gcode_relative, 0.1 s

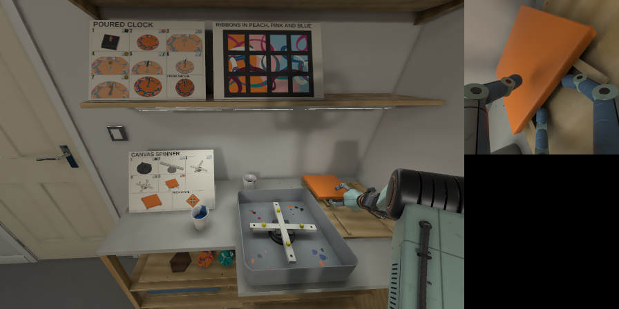R 471 -535 44, 78 -24 -58, -55 17 -82, 64, tips 0 -39 146, 34 21 147, -34 21 147. Base. Camera 69 181 613, 84 -28 -47, -32 -95 0

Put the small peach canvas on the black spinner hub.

G91 G1 X0.8 Y-0.2 Z3.6 A-0.9 B-2.7 C0.0 S64.8
